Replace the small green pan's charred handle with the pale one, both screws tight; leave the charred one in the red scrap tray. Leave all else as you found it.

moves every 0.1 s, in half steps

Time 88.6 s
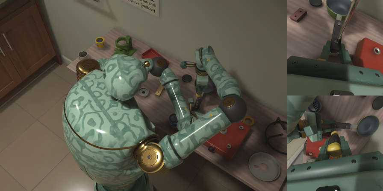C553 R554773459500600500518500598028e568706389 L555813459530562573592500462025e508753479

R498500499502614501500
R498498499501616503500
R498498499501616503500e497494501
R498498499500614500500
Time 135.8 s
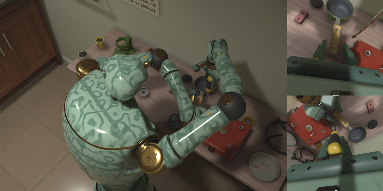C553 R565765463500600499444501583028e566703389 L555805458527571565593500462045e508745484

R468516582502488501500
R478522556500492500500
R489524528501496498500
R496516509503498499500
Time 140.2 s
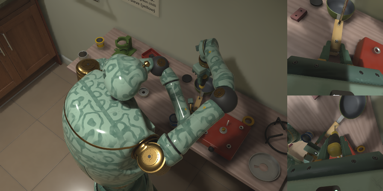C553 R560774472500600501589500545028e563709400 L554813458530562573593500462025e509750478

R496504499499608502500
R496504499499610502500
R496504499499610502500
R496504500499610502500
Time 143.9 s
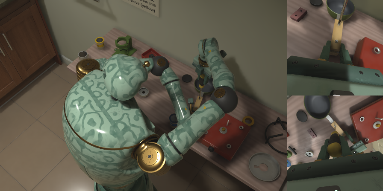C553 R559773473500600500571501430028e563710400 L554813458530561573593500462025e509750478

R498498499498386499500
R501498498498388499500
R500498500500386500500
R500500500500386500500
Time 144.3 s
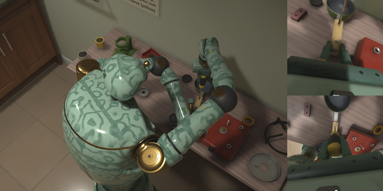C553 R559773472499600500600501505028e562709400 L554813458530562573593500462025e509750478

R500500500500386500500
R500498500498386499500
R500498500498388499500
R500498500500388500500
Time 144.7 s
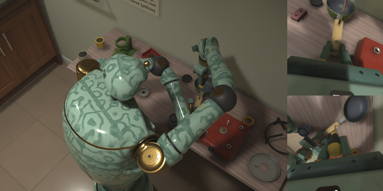C553 R559773473500600499564501576028e562709401 L554813458530562573593500462025e509750478

R500498500500386500500
R500498500500386500500
R500500500500394500500
R500504500500432500500
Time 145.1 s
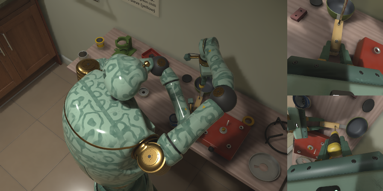C553 R560774473500600500493500600028e562709401 L554813458530562573593500462025e509750478

R500508500500480500500
R498506499500542500500
R499506497500588500500
R499506497500610500500
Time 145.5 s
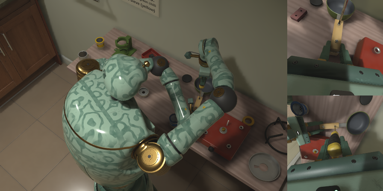C553 R560774473500600500529500596028e562710401 L554813458530562573593500462025e509750478

R499504497499614502500
R499504497499616502500
R497504497499614502500
R496504499500614500500
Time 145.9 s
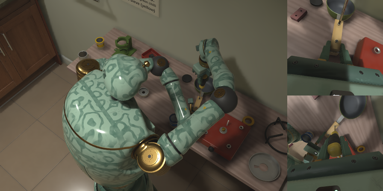C553 R560774472500600500590500544028e563710400 L554813458530562573593500462025e509750478

R496504499499616502500
R496504499499616502500
R496504499499614502500
R496504500499614502500
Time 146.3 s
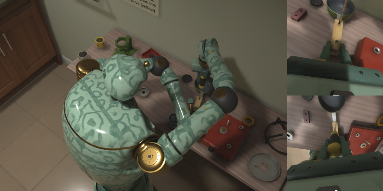C553 R559774472500600500593500464028e563710400 L554813458530562573593500462025e509750478

R496504500499616502500
R497504501499616502500
R497504501501616503500e500500500
R497504501501616503500
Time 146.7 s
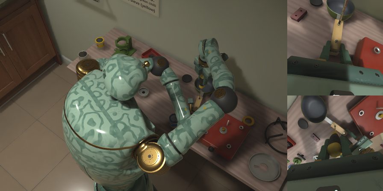C553 R559774473500600500536500407028e563710400 L554813458530562573593500462025e509750478

R497504501500614500500
R497504501499614502500
R497504501501616503500
R497504501502616501500
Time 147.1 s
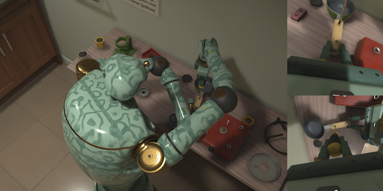C553 R559774473500600500456501410028e563710400 L554813458530561573593500462025e509750478

R499504502502614501500
R499504502501614503500
R502504501501616503500
R500504500502616501500
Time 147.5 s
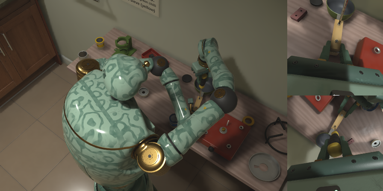C553 R559774473500600500404500471028e563711401 L554813458530562573593500462025e509750478

R500504500500608500500
R500504500500570500500
R500504500500528500500
hold
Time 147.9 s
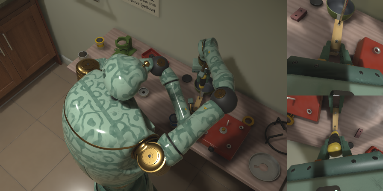C553 R559774473500600500401500511028e563711401 L554813458530562573593500462025e509750478

hold
R500498500
R500494500500494500500
R500492500500456500500
R498494499500412500500
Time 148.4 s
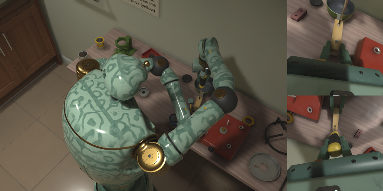C553 R560774473500600500400500499028e563711401 L554813458530562573593500462025e509750478

R496498499498390499500
R498500499499388497500
R498498499501386498500
R498498499500386500500
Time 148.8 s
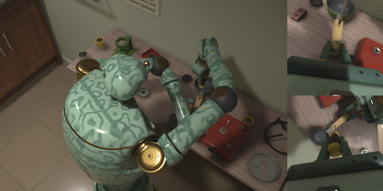C553 R559774473500600500431501427028e563710400 L554813458530562573593500462025e509750478

R499498497498386499500
R499498497498386499500
R499498497500386500500
R498498499500386500500
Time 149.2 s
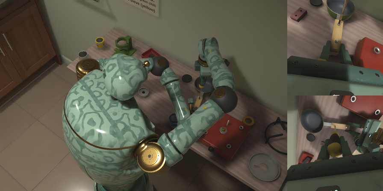C553 R559774473500600500507500400028e563710400 L554813458530562573593500462025e509750478

R498498499501386498500
R498498499501386498500
R501498498500388500500
R501500498498388499500
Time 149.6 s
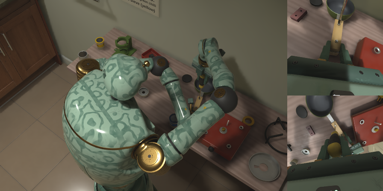C553 R559774472499600500578501437028e563710400 L554813458530562573593500462025e509750478

R501500498498386499500
R500498500500386500500
R500498500500386500500
R501498498501386498500
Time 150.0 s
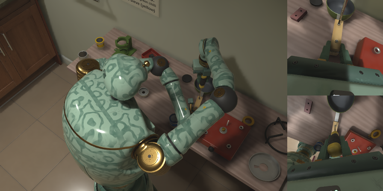C553 R559774472499600500599501515028e563710400 L554813458530562573593500462025e509750478

R500498500501388498500
R500498500498388499500
R500500500498386499500
R500500500498386499500
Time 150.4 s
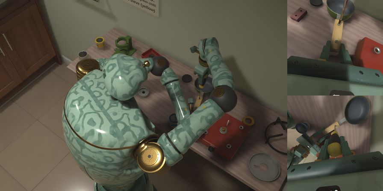C553 R560774472500600500556500583028e562709400 L554813458530562573593500462025e509750478

R500498500500386500500
R499498502500394500500
R499504502500432500500
R500508500498482499500
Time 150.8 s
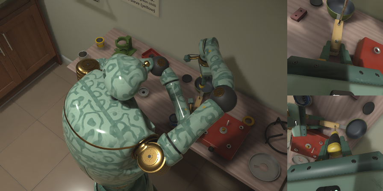C553 R560774473500600500490500599028e562709401 L554813458530562573593500462025e509750478

R501506498500542500500
R499506497500588500500
R499506497500610500500
R499504497500614500500
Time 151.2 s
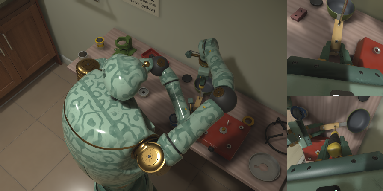C553 R560774473500600500538500592028e562710401 L554813458530562573593500462025e509750478

R499504497499616502500
R499504497499616502500
R499504497499616502500
R497504497500616500500
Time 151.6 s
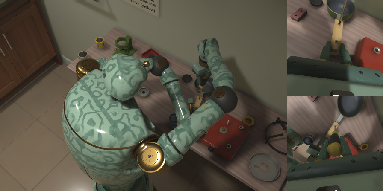C553 R560774472500600500594500534028e563710400 L554813458530562573593500462025e509750478

R496504499500616500500
R496504499499616502500
R498504499499616502500
R497504501499614502500
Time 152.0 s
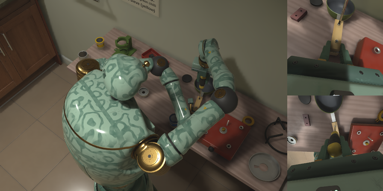C553 R559774472500600500589500454028e563710400 L554813458530562573593500462025e509750478

R497504501499614502500
R497504501500616500500
R498504499502616501500
R498504499502616501500e499498502
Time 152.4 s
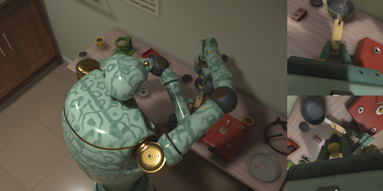C553 R559774473500600500527500404028e563711400 L554813458530562573593500462025e509750478

R499504502501616503500
R499504502499616502500
R499504502500616500500
R497504501502616501500
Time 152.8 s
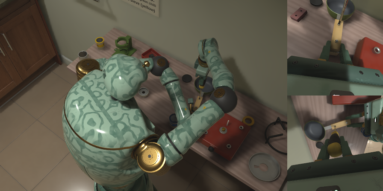C553 R559775473500600500447500415028e563711401 L554813458530562573593500462025e509750478

R500504500502614501500
R500504500502614501500
R502504501501616503500
R502504501502608501500
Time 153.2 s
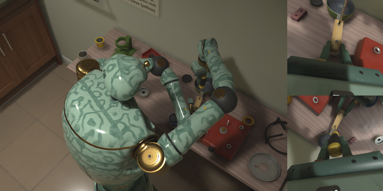C553 R559775473500600500402500481028e563711401 L554813458530562573593500462025e509750478

R500504500500570500500
R500504500500528500500
hold
hold
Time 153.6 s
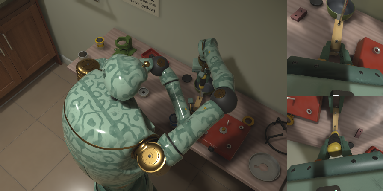C553 R559775473500600500401500511028e563711401 L554813458530562573593500462025e509750478

R500498500
R500494500500494500500
R498492499500456500500
R498494499501414498500
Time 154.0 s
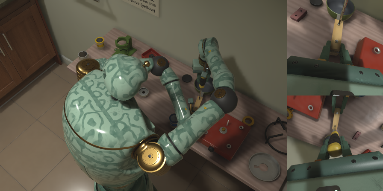C553 R559774473500600500401500490028e563711401 L554813458530562573593500462025e509750478

R498498499499392497500
R498500499498386499500
R498498499498386499500
R498498499500386500500
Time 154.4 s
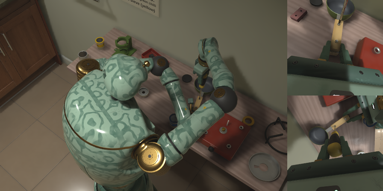C553 R559774473500600500440500420028e563710401 L554813458530562573593500462025e509750478

R499498497500386500500
R499498497500388500500
R499498497501388498500
R498498499499386497500
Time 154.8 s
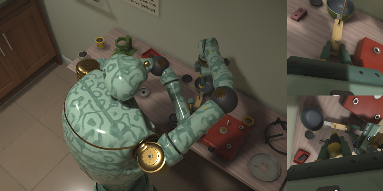C553 R559774473500600501517501401028e563710400 L554813458530561573593500462025e509750478

R499498497499386497500
R498498499500386500500
R501500498500386500500
R501500498500386500500
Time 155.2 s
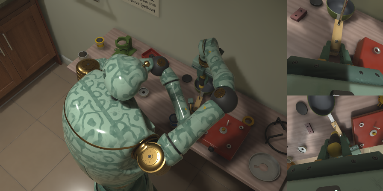C553 R559774472500600500584501446028e563710400 L554813458530562573593500462025e509750478

R501498498498386499500
R500498500498386499500
R500498500500388500500
R500498500500386500500
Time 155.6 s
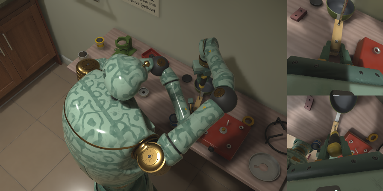C553 R560774472499600500597501525028e563710400 L554813458530562573593500462025e509750478

R500498500500386500500
R500500500500386500500
R500500500501386498500
R500498500499386497500
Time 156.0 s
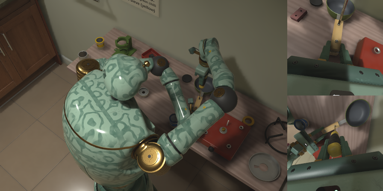C553 R560774472500600500547500588028e563709400 L554813458530562573593500462025e509750478

R500498500498388499500
R499500502498394499500
R500504500500432500500
R500508500500482500500
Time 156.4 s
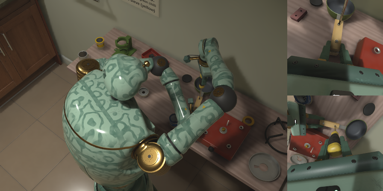C553 R560774473500600500489500599028e562709401 L554813458530562573593500462025e509750478

R499506497500542500500
R499506497500588500500
R499506497499610502500
R499504497499614502500
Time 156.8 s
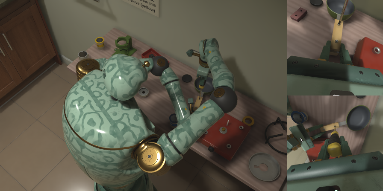C553 R560775473500600500548500588028e563710400 L554813458530562573593500462025e509750478

R499504497500614500500
R497504497500614500500
R498504499499616502500
R498504499499616502500
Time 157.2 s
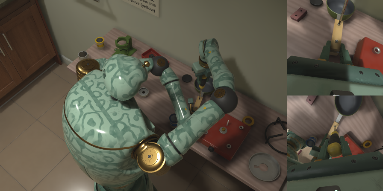C553 R560775472500600500597500524028e563710400 L554813458530562573593500462025e509750478

R496504499499616502500
R496504499500614500500
R496504499499614502500
R497504501499616502500
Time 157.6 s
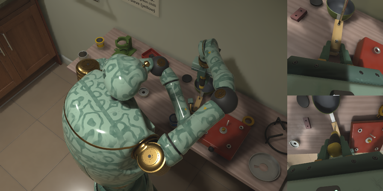C553 R559775472500600501584500446028e563711400 L554813458530562573593500462025e509750478

R497504501499616502500
R497504501499616502500
R497504501502616501500
R497504501502616501500
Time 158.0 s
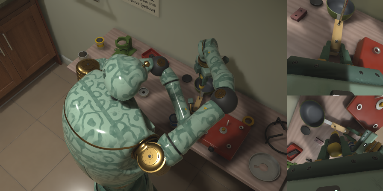C553 R559775473500600500517500401028e563711400 L554813458530562573593500462025e509750478

R497504501501614503500
R499504502501614503500
R499504502501616503500
R499504502502616501500e497496501
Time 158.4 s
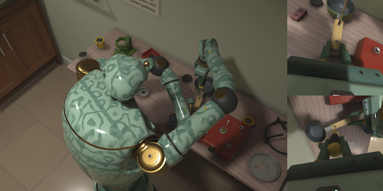C553 R559775473500600500439500421028e563712400 L554813458530562573593500462025e509750478

R500504500500616500500
R500504500500616500500
R500504500500616500500
R500504500502608501500
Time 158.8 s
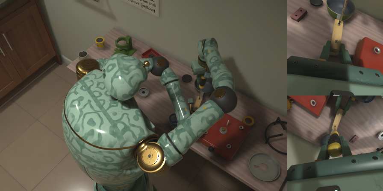C553 R559775473501600500400501491028e563711401 L554813458530562573593500462025e509750478

R500504500500568500500
R500504500500526500500
R500504500500506500500
hold
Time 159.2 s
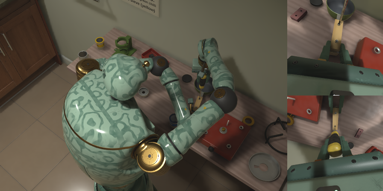C553 R559775473501600500401501511028e563711401 L554813458530562573593500462025e509750478

R500502500
R500498500
R500494500500494500500
R498492499500456500500
R498494499500412500500
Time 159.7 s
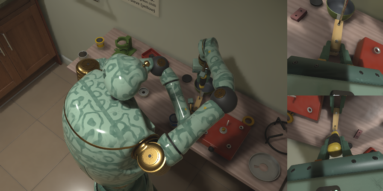C553 R559774473500600500400500499028e563711401 L554813458530562573593500462025e509750478

R498498499498390499500
R498500499499388497500
R498498499501386498500
R499498497500386500500
